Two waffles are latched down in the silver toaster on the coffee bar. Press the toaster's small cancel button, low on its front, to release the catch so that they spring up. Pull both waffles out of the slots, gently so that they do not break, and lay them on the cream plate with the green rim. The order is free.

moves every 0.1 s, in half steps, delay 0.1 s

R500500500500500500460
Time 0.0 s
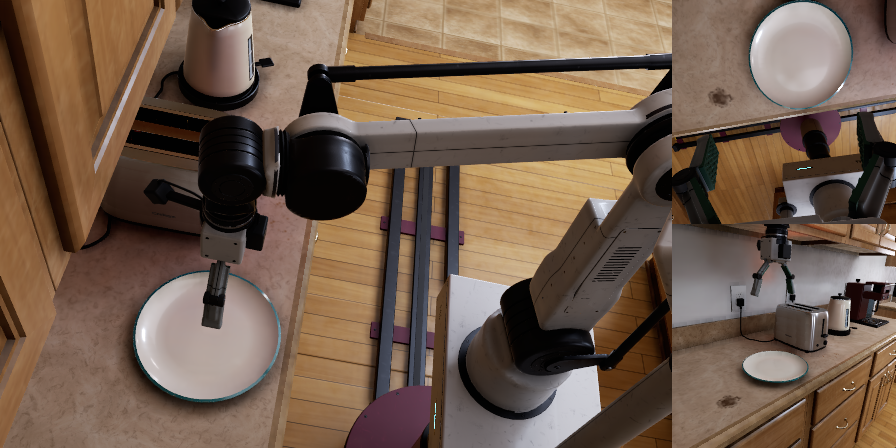C552 R491708378500600500514500599126e618631388

R503506510501500503460
R509518529501500509460
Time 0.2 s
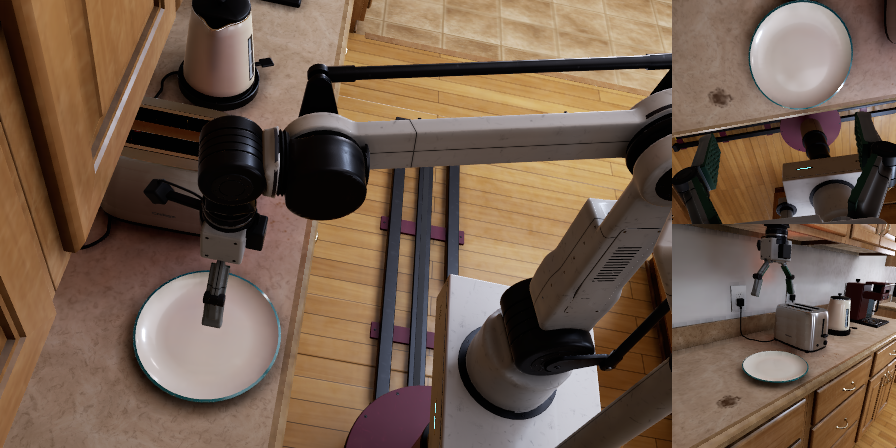C552 R491708378500600500514500599119e618631388

R515534554501500515460
R524548578502498524460
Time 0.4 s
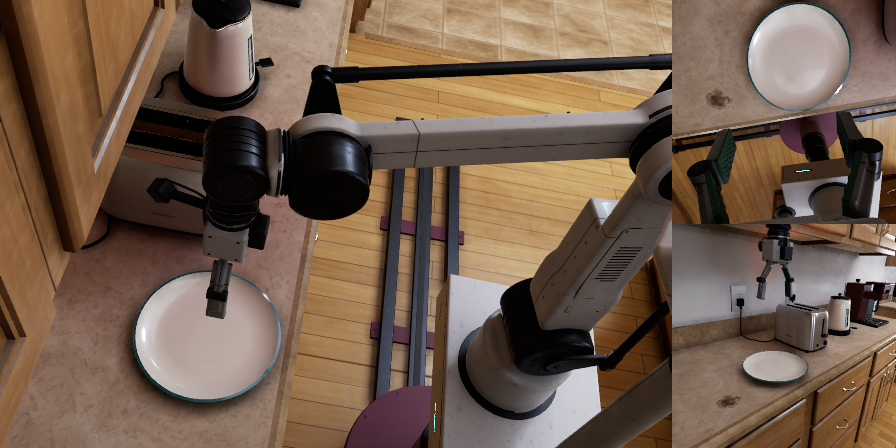C552 R491709380498600501514500599093e619631388

R528560598505498529460
R534566611505498534460
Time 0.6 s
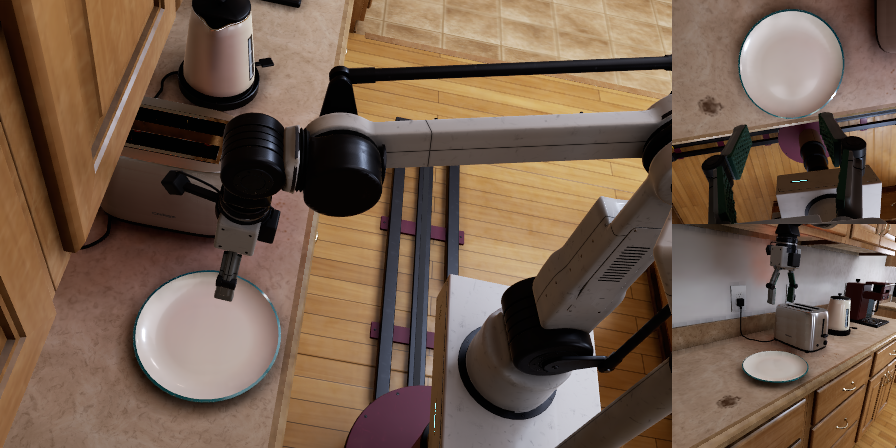C552 R493713386491600501513501599064e623631389

R536570618505500535460
R537572620506500538460
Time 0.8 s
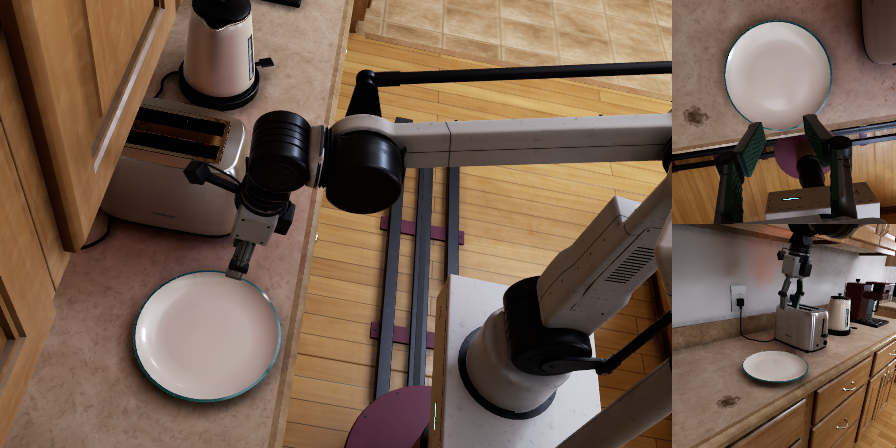C552 R496718395482598502513501599035e630631388

R537574620506498538472
R536574622507498536500
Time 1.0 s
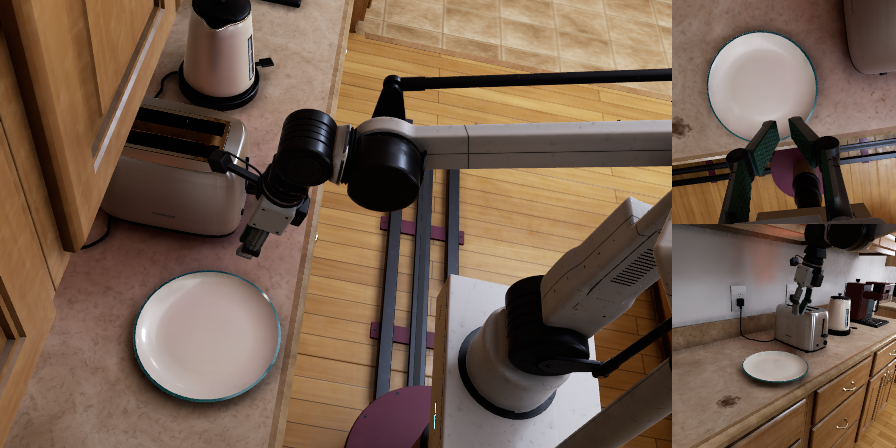C552 R498724405472596502513501599006e636631387

R536574622507498536500
R536572622507500536500
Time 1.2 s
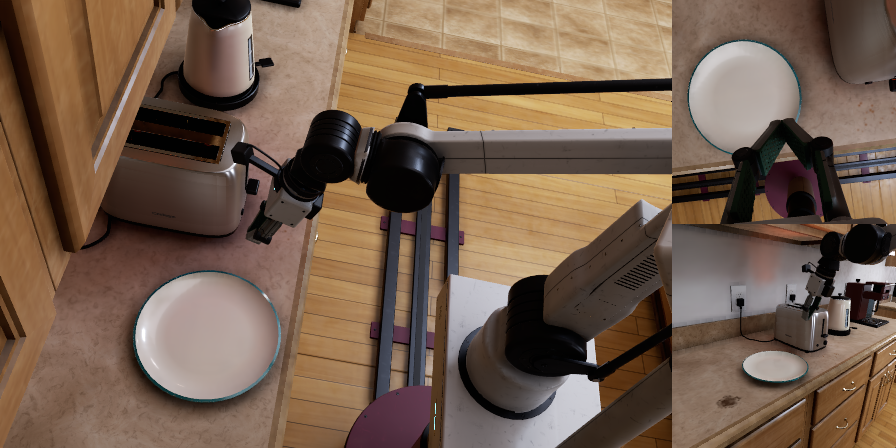C552 R501730414463593503511501599000e640632385

R538572623506500538500
R538572623507500536500
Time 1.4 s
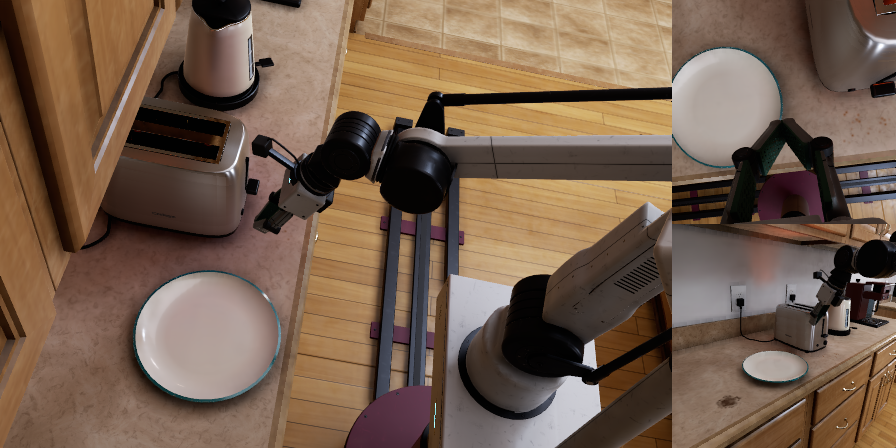C552 R504736424453588504511501599000e642632383

R537570620507500536500
R535568615507500534500
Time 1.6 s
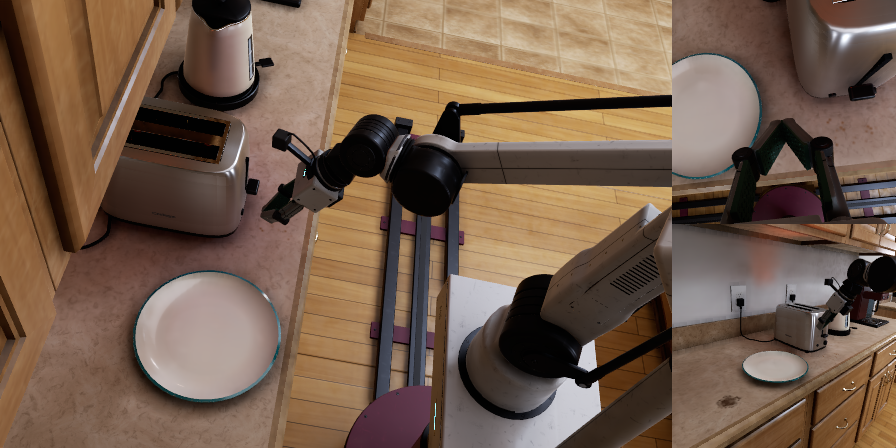C552 R507742434444583505511501599000e640632381

R531558601507500530500
R526548585505500523500
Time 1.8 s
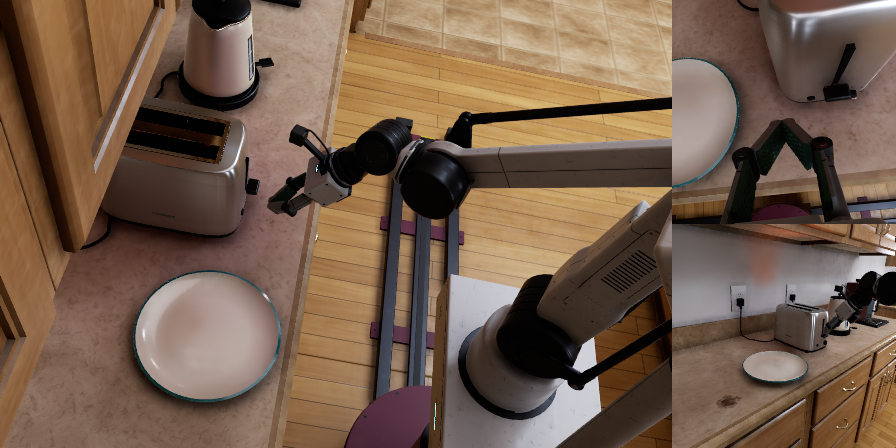C552 R509747443437577506510501599000e636631381

R519532557503500516500
R511518531
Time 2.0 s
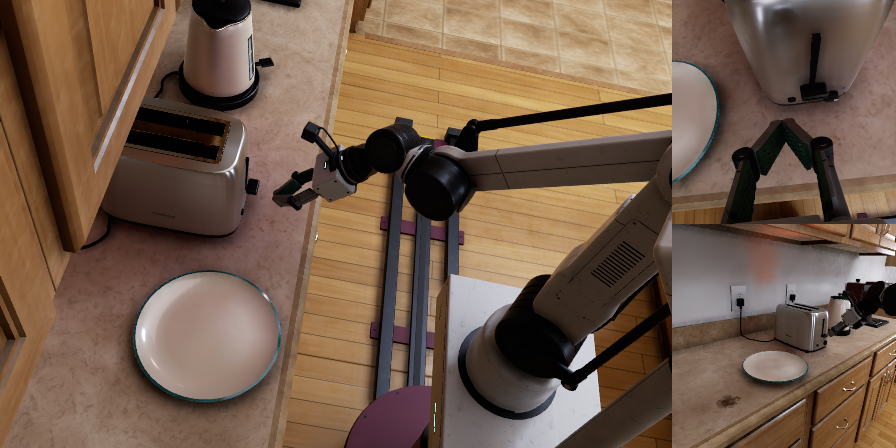C552 R511751450431573507510500600000e630631384

hold
hold
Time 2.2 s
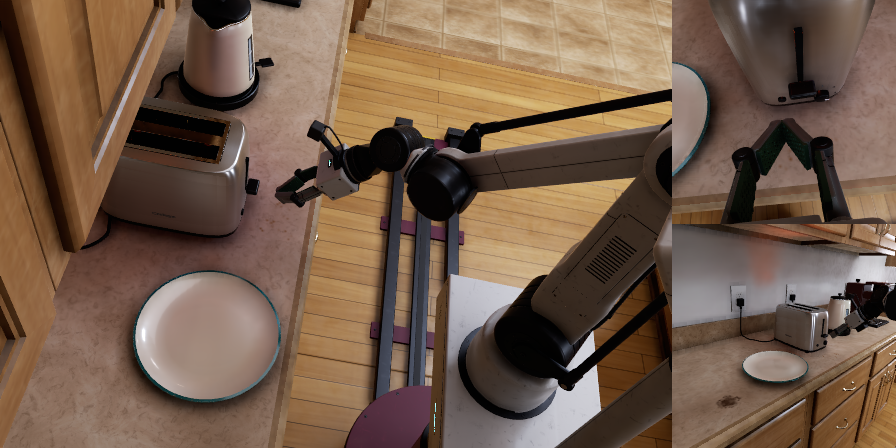C552 R512752452430571507510500600000e626631387

hold
R499504502
R491518501
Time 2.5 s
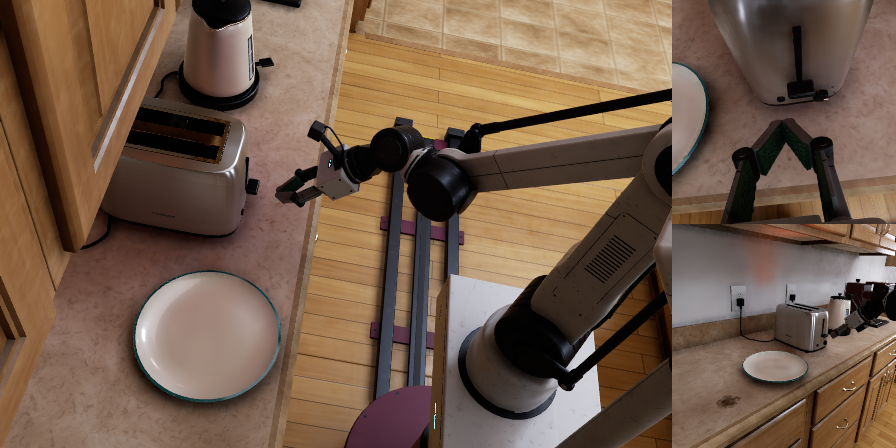C552 R512753452430571507510500599000e626631387

R483536501
R470558500
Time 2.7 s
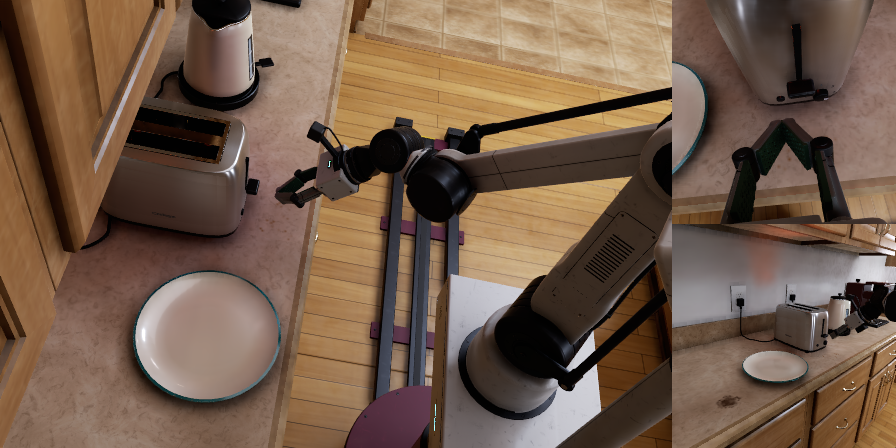C552 R512754452430571507510500599000e625631388

R463574498500502500500
R456576500
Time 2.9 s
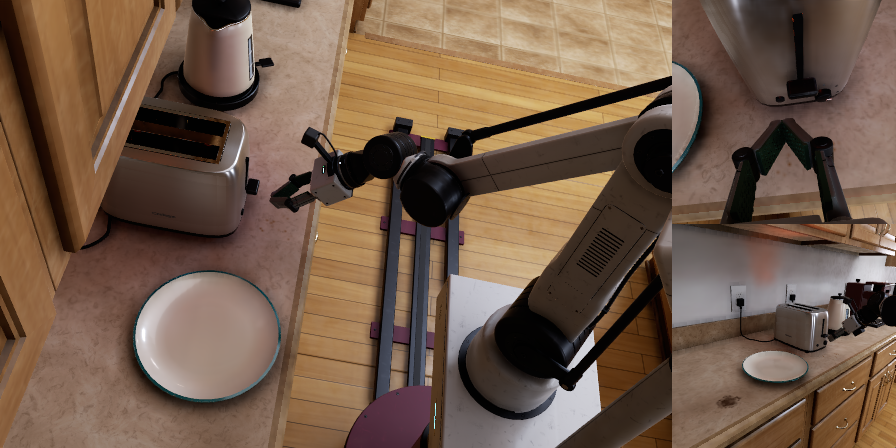C552 R509758452430571507510500599000e621631392

R453570501
R455550502
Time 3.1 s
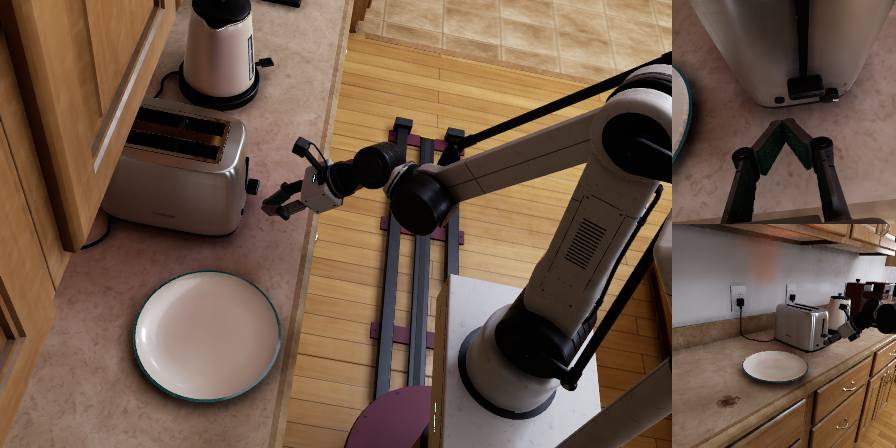C552 R506765452429570508511500599000e612632398

R461534502
R474518502
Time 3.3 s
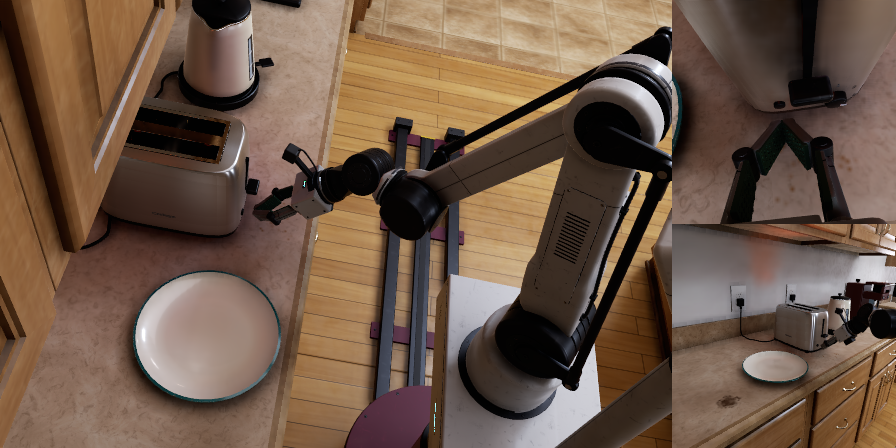C552 R502769452429570508511500599000e605633403

hold
R496502501
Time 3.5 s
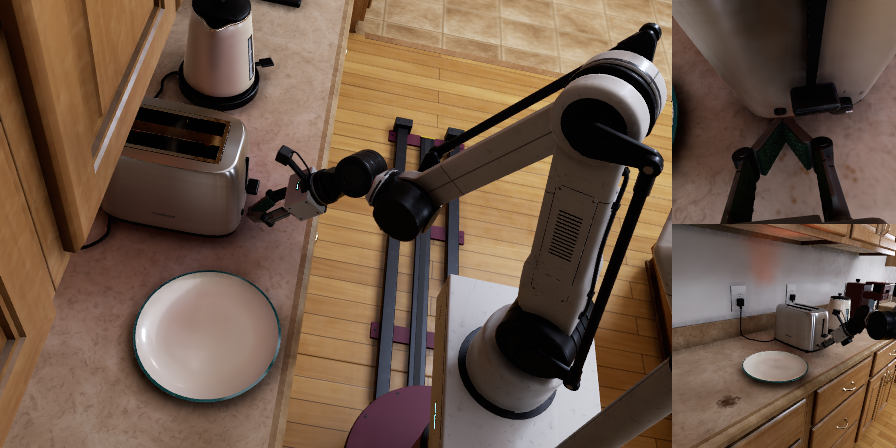C552 R500770452430571508511500599000e602634405

hold
hold
hold
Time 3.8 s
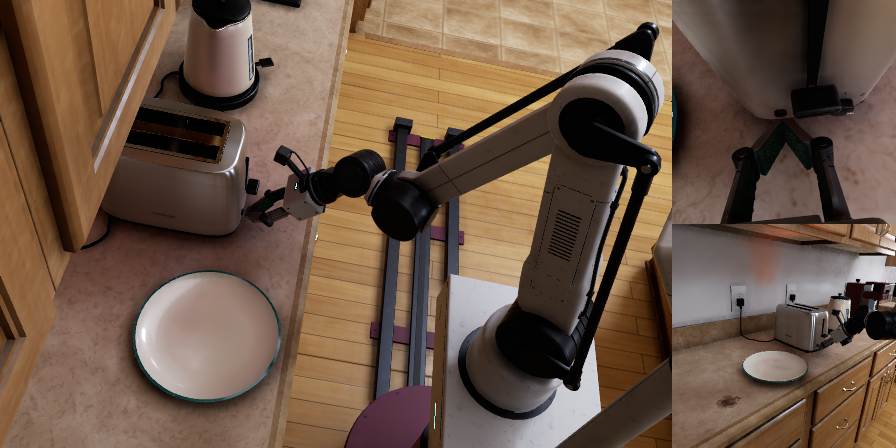C552 R499770452430571508511500599000e601634405

R496500501
R493500502
R491500501
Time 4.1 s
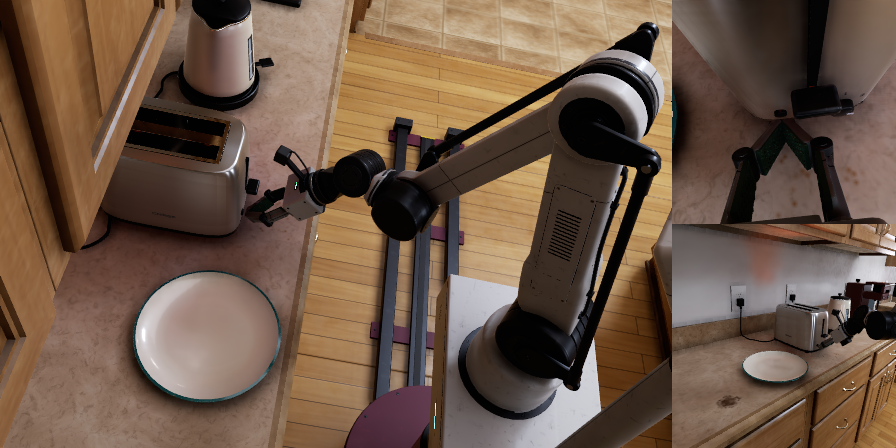C552 R499770452430571508511500599000e601634405

R491500501
R491500501
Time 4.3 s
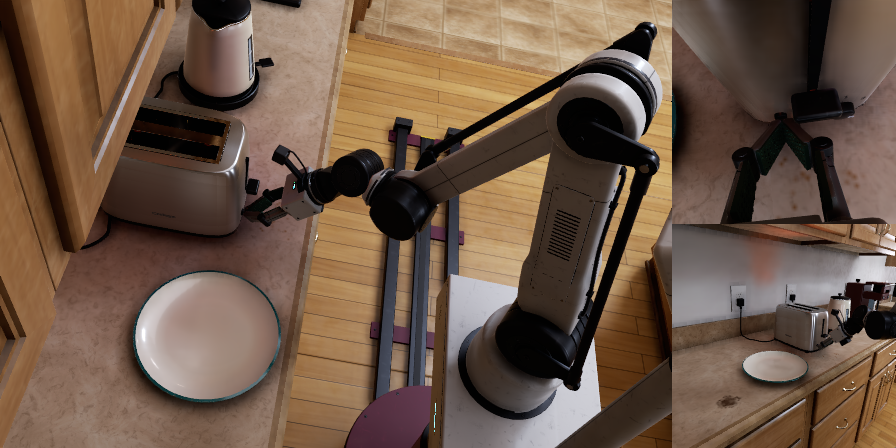C552 R499770453430571508511500599000e601635406

R489500501
R489500501
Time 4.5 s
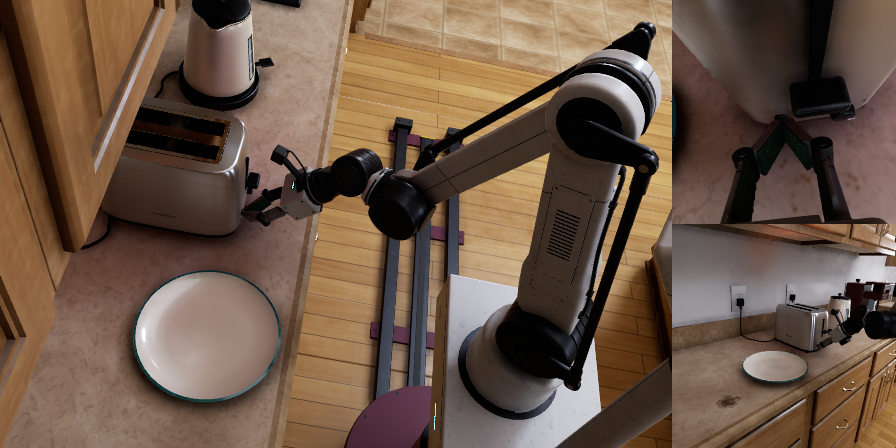C552 R498770453430571508511500599000e600635406

R487500502
R500500500
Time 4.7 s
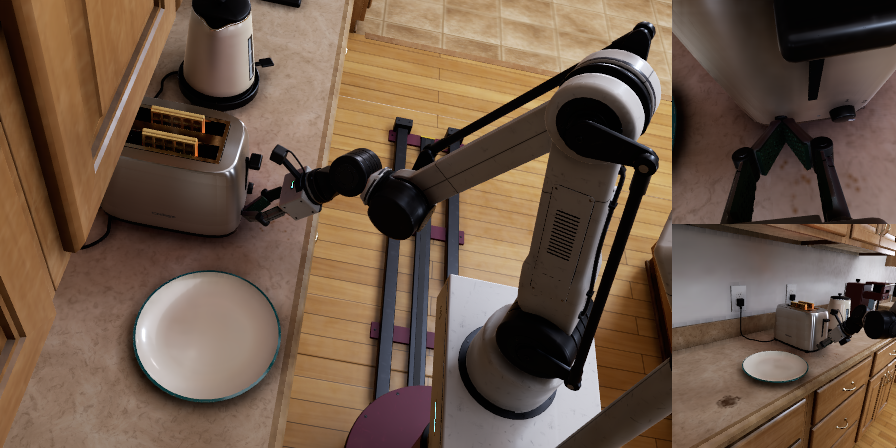C552 R498770453430571508511500599000e600635406

hold
hold
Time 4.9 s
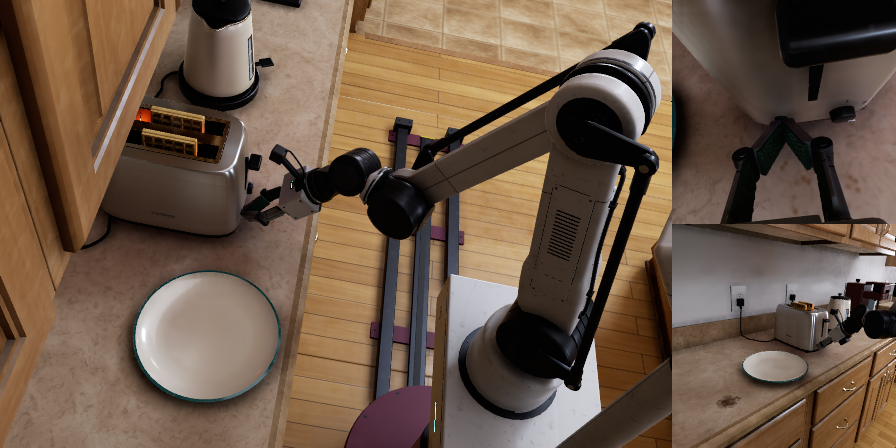C552 R498770453430571508511500599000e600635406

hold
hold
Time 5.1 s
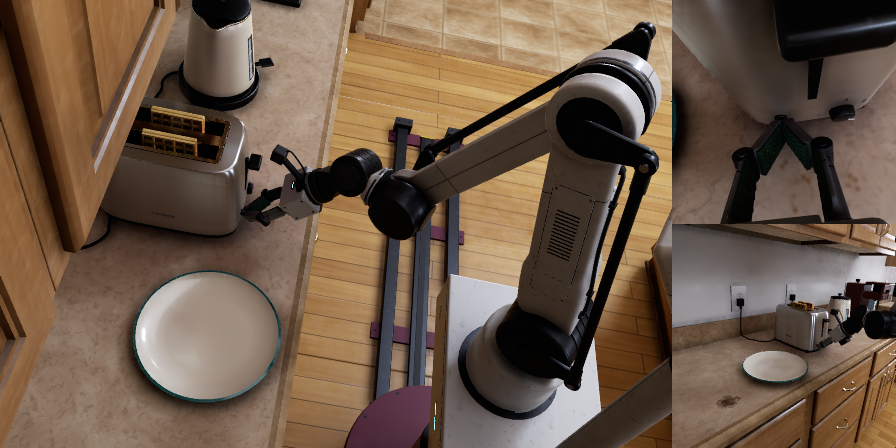C552 R498770453430571508511500599000e600635406

hold
R515490499
R531476496500500500530
R549452493
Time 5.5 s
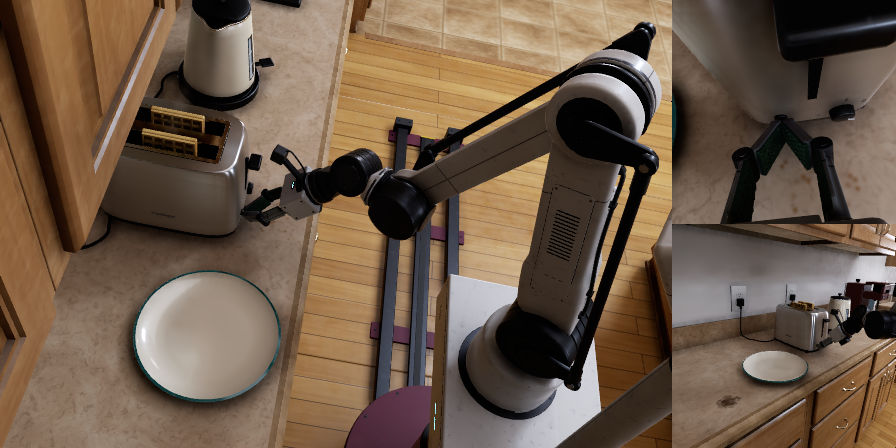C552 R498770453430571508511500599000e601635405

R558432492
R549408493
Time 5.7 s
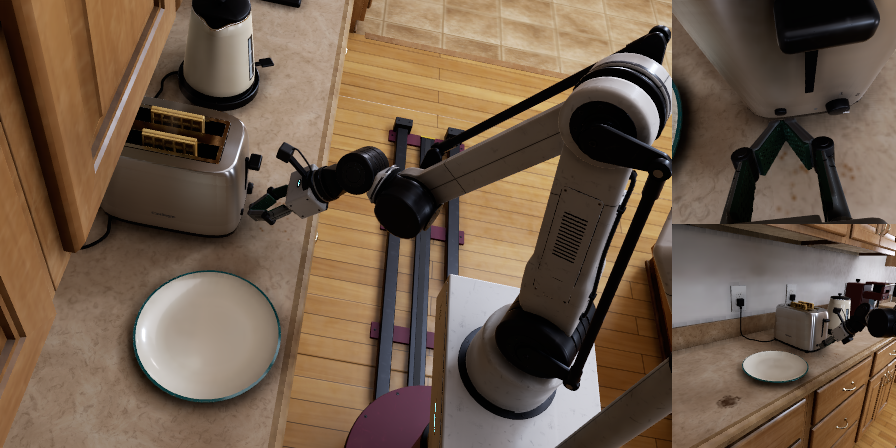C552 R502767452430571508511500599005e606633402

R535388495
R518374498
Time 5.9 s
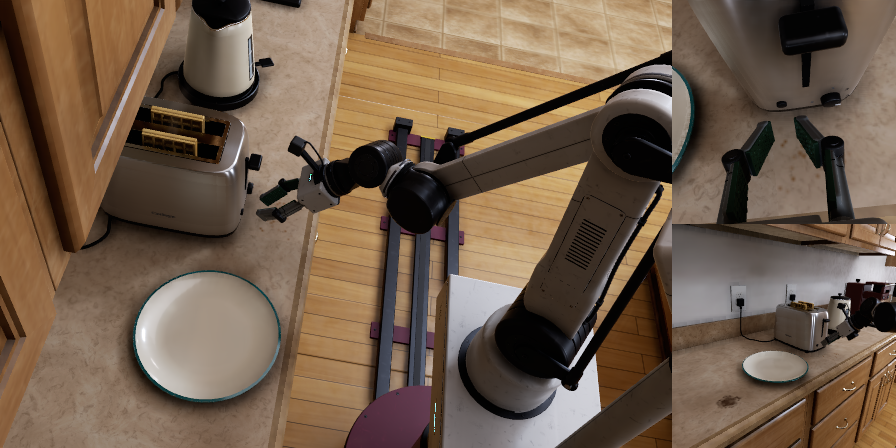C552 R506761452430571508511500599032e615631396

R506366500
R496364501
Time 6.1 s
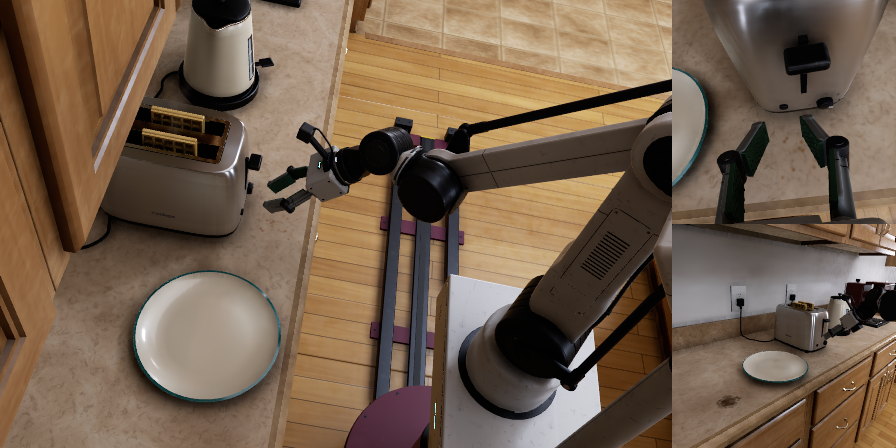C552 R508751452430571508511500599036e625631388

R482366502
R458378505
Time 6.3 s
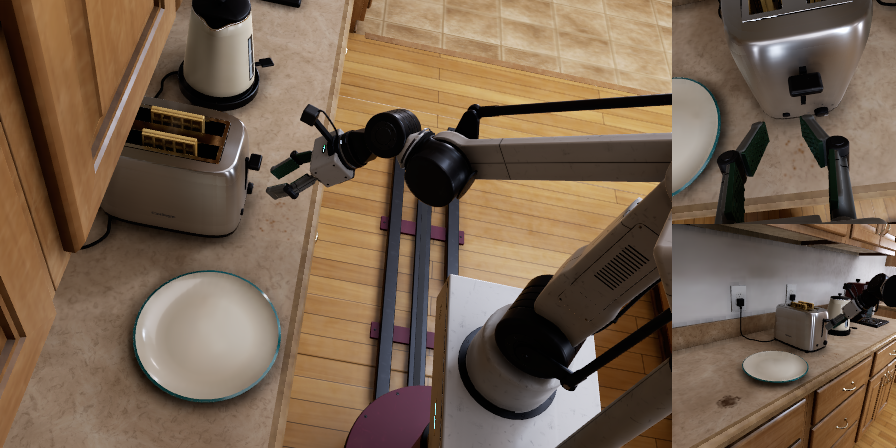C552 R508740452430571508511500599036e634631381

R432396508
R403424513
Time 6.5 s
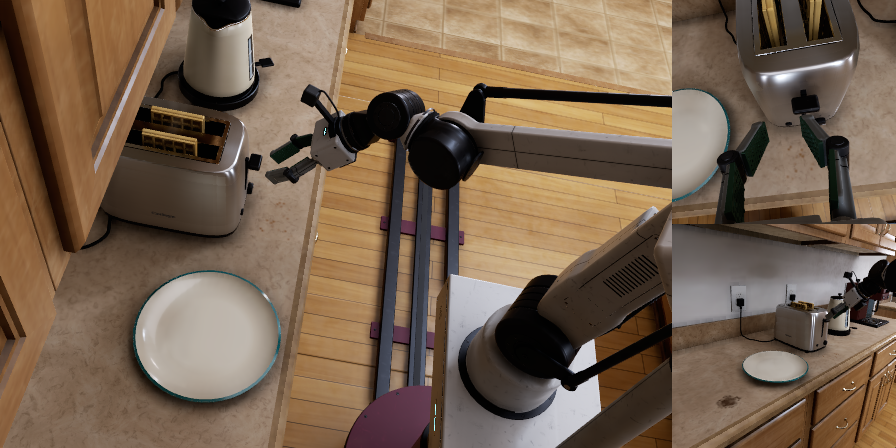C552 R506730452430571508511500599036e639632377

R385450516
R378476516
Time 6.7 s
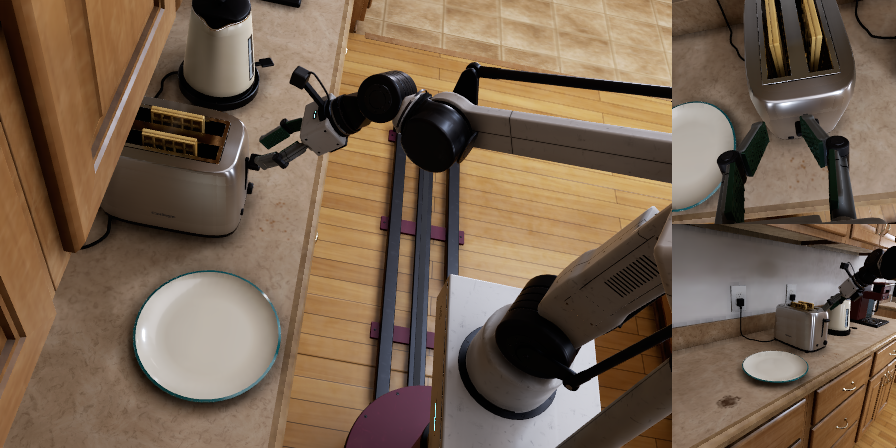C552 R500723453430571508511500599036e637632379

R383492515
R401500513
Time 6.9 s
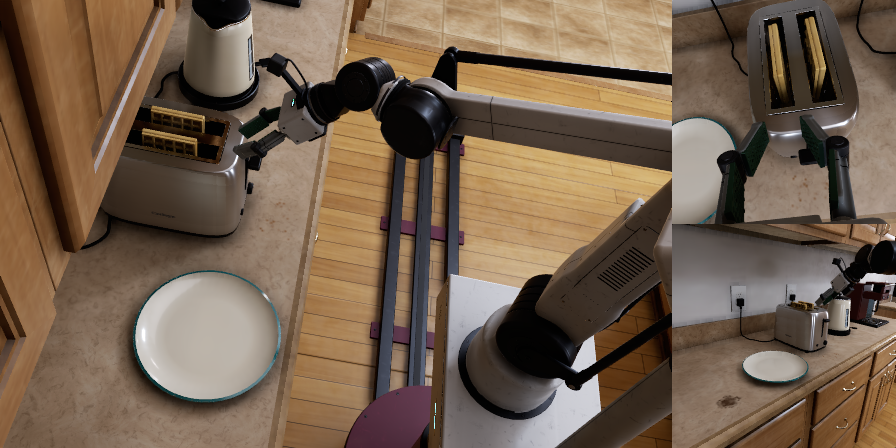C552 R490720454430571508511500599036e632631384

R421500509
R451500507
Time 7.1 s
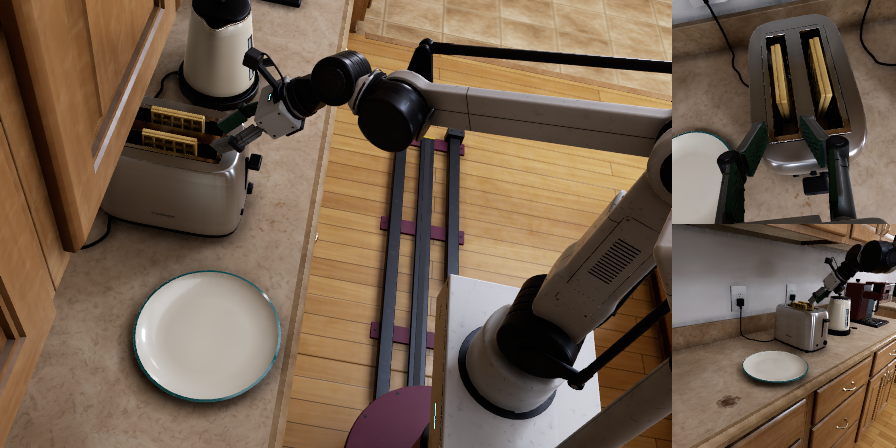C552 R481720455430571508511500599036e625631388

R476500502
hold
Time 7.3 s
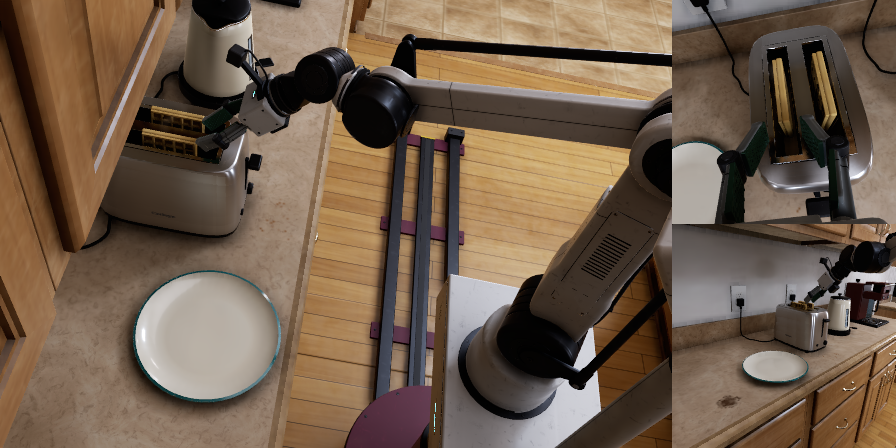C552 R476720456430571508511500599036e621631391

hold
hold
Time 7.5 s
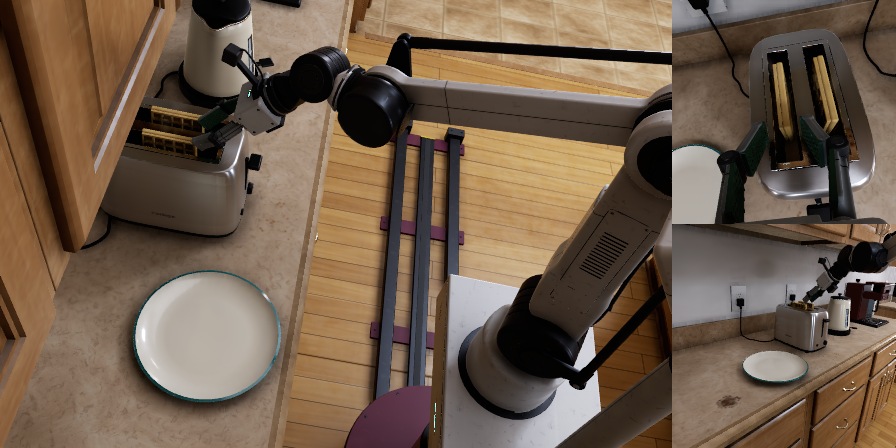C552 R475720456430571508511500599036e620631391

R487514502
R473526504
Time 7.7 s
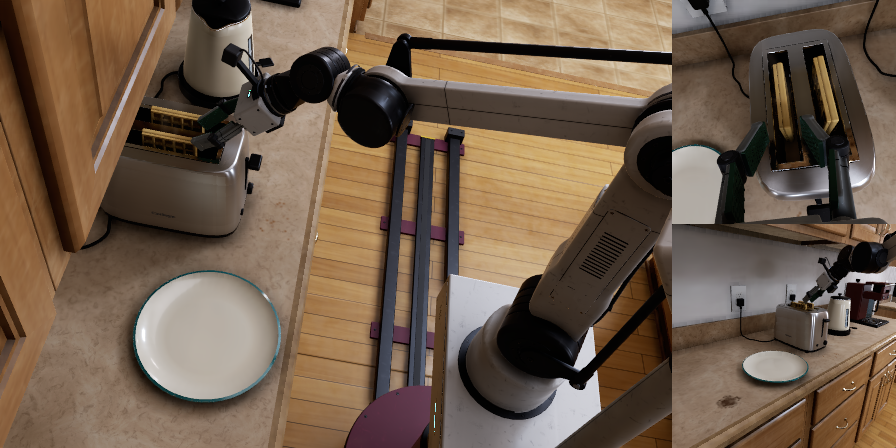C552 R475720456430571508511500599036e620631391

R462536506
R462536506
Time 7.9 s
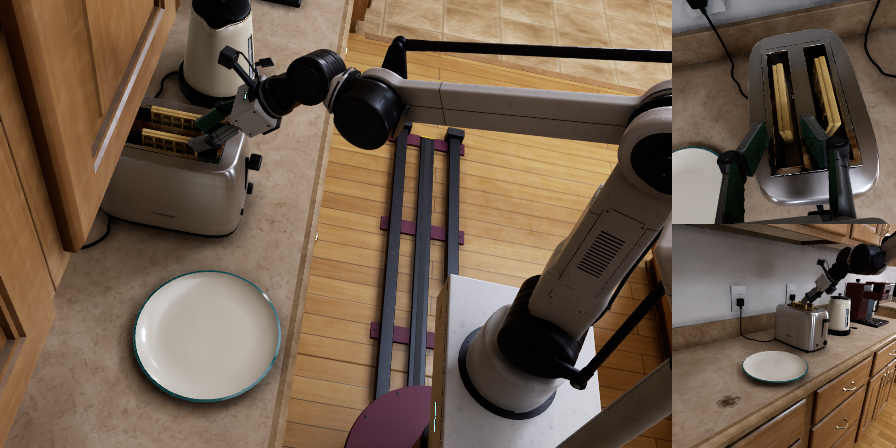C552 R473723456430571508511500599036e618631392

R473528504
R482520502500502500500
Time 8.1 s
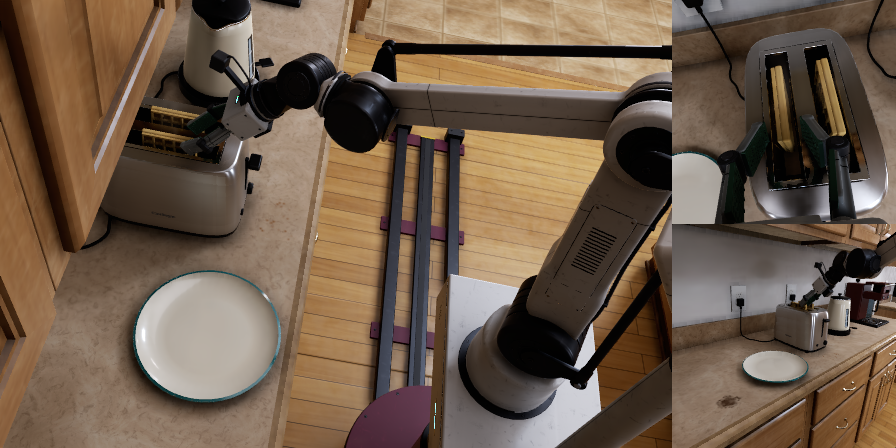C552 R470725456430571508511500599036e614631394

hold
R496504499
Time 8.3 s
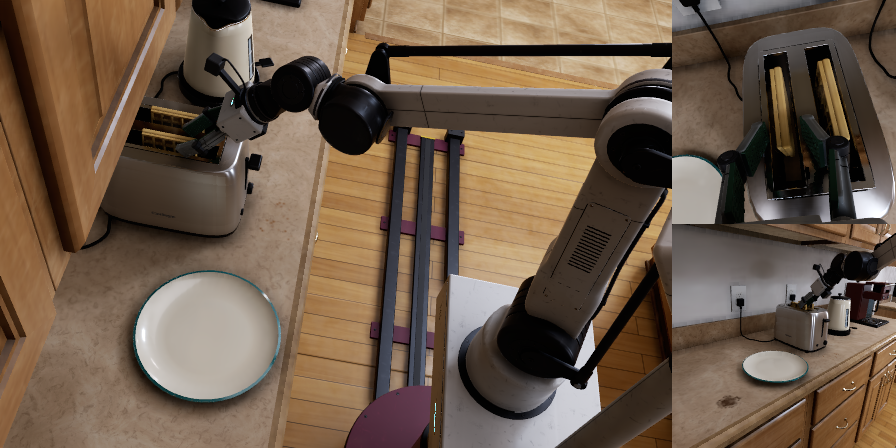C552 R468727457430571508511500599036e612632395

hold
R498500499500500500477
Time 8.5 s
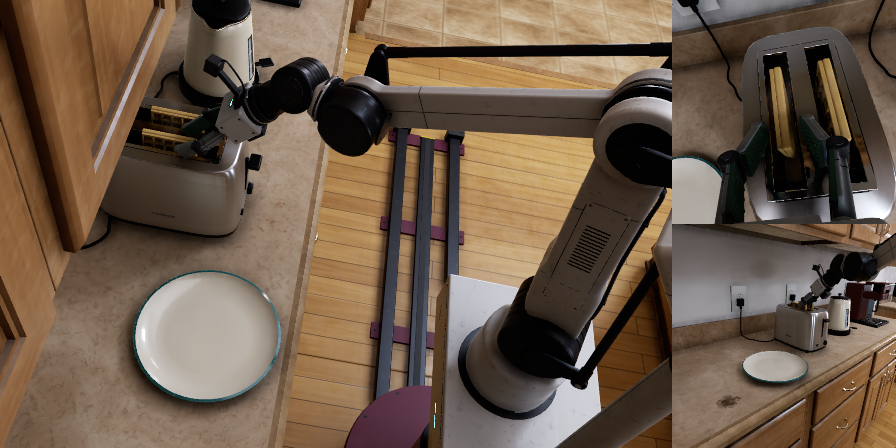C552 R468727457430571508512500599036e612632396

hold
hold
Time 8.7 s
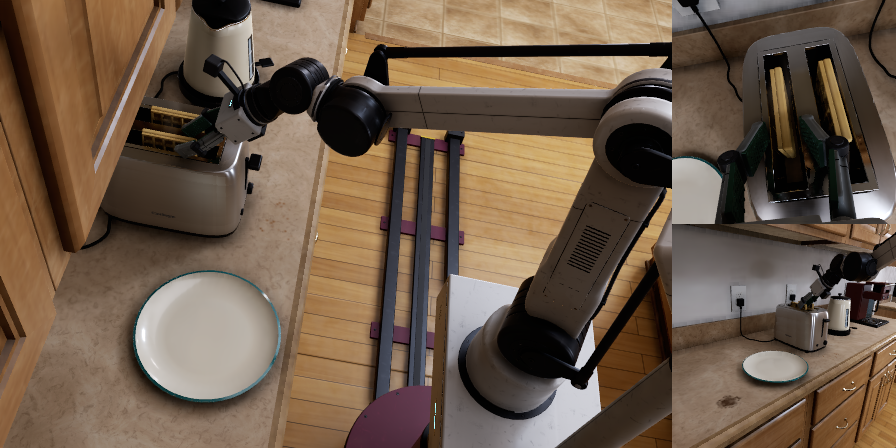C552 R468727456430571508512500599032e612632396

hold
hold
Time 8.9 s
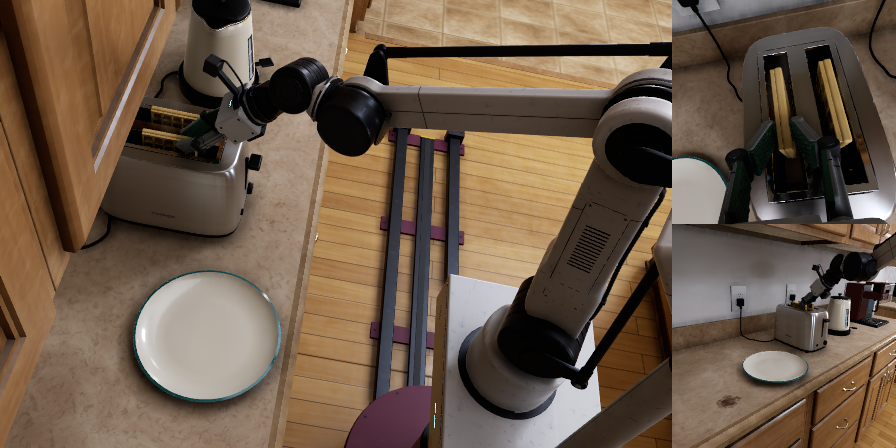C552 R468727456430571508512500599014e611632396

hold
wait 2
R502484501
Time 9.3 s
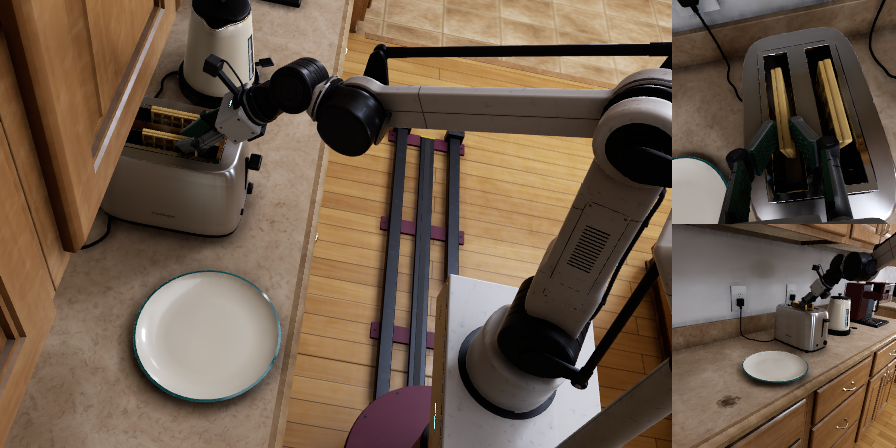C552 R468727457430571508512500599013e611632396

R500464500
R500436500
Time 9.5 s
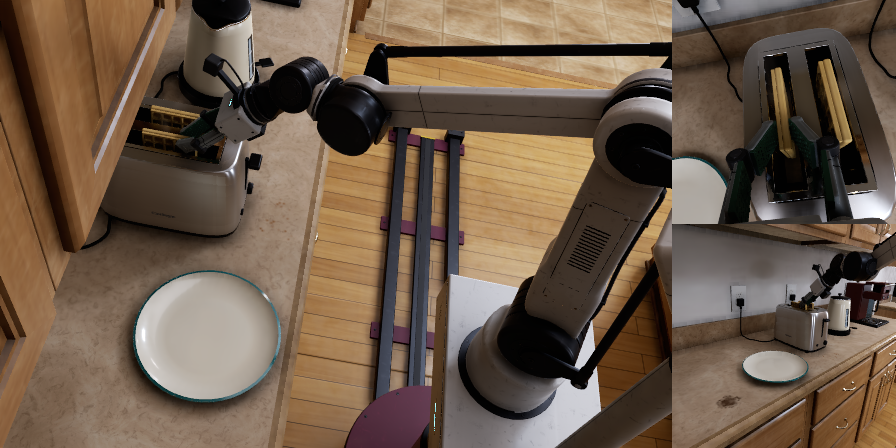C552 R468726457430571508512500599013e612632396

R501412498
R500390494
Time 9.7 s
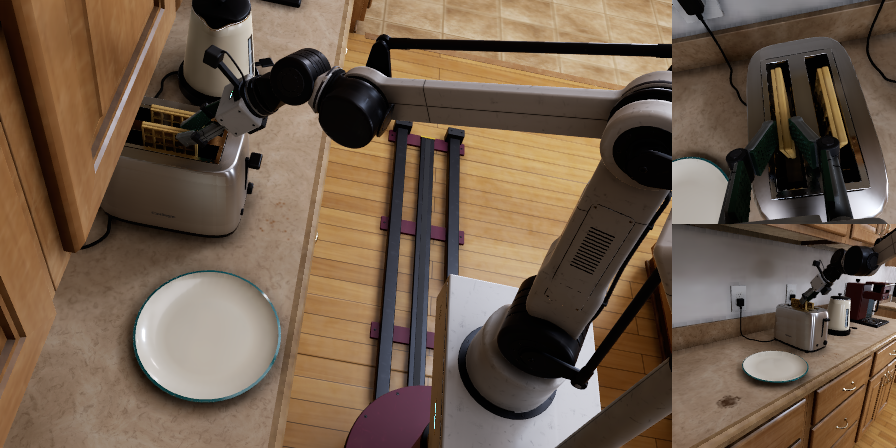C552 R468721457430571508512500599013e614631395

R504380482498500499500
R507402448488504498500
